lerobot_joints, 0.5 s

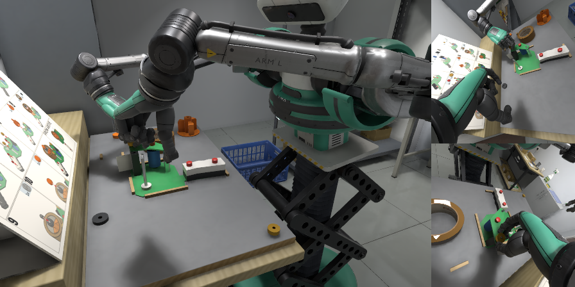R joints 100 23 -88 53 126 -101 -100, 548 -102 112, -1 -1 -100, -71 70 0, 20, tips 15 29 124, 24 64 126, 7 65 126, -10 40 66, -22 39 59. L joints 128 59 -107 94 128 -66 -40, 526 199 212, 1 -1 -100, -35 94 -1, 37, tips 15 -11 113, 15 -83 114, 7 -44 74, -10 -40 66, -21 -39 60. Torso joints 211. Base. Camera 587 643 440, -33 -84 -43, -93 36 -1
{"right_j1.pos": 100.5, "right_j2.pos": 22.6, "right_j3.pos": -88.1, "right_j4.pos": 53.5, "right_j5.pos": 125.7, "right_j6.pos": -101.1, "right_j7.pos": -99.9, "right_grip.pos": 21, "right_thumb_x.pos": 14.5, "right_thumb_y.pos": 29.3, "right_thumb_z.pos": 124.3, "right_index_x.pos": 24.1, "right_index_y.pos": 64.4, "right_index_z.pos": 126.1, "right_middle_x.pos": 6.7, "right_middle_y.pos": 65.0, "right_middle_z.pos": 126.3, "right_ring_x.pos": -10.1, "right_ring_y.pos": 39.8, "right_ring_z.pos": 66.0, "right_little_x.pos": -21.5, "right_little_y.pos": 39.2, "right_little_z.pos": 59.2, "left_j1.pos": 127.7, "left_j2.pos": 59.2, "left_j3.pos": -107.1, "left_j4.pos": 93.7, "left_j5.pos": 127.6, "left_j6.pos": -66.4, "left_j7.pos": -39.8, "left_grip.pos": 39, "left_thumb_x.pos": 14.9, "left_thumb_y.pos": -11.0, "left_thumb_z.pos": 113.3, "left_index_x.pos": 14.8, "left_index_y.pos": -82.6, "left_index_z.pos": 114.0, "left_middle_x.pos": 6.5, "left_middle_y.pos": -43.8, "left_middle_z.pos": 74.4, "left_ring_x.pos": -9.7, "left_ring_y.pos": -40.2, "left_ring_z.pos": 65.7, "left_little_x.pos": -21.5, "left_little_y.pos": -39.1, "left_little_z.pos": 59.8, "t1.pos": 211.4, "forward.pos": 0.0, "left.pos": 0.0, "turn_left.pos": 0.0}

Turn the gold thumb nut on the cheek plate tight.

{"right_j1.pos": 100.9, "right_j2.pos": 36.8, "right_j3.pos": -88.9, "right_j4.pos": 73.4, "right_j5.pos": 124.7, "right_j6.pos": -79.0, "right_j7.pos": -70.2, "right_grip.pos": 2, "right_thumb_x.pos": 17.1, "right_thumb_y.pos": 44.6, "right_thumb_z.pos": 119.3, "right_index_x.pos": 22.7, "right_index_y.pos": 55.7, "right_index_z.pos": 122.8, "right_middle_x.pos": 6.0, "right_middle_y.pos": 57.6, "right_middle_z.pos": 122.2, "right_ring_x.pos": -10.1, "right_ring_y.pos": 40.3, "right_ring_z.pos": 61.9, "right_little_x.pos": -20.5, "right_little_y.pos": 39.2, "right_little_z.pos": 56.2, "left_j1.pos": 127.7, "left_j2.pos": 59.2, "left_j3.pos": -107.1, "left_j4.pos": 93.7, "left_j5.pos": 127.5, "left_j6.pos": -66.3, "left_j7.pos": -39.8, "left_grip.pos": 39, "left_thumb_x.pos": 13.9, "left_thumb_y.pos": -11.0, "left_thumb_z.pos": 113.0, "left_index_x.pos": 14.9, "left_index_y.pos": -82.5, "left_index_z.pos": 114.0, "left_middle_x.pos": 6.5, "left_middle_y.pos": -43.8, "left_middle_z.pos": 74.5, "left_ring_x.pos": -9.7, "left_ring_y.pos": -40.0, "left_ring_z.pos": 65.3, "left_little_x.pos": -20.9, "left_little_y.pos": -38.8, "left_little_z.pos": 59.4, "t1.pos": 211.8, "forward.pos": -0.1, "left.pos": 0.0, "turn_left.pos": 0.0}
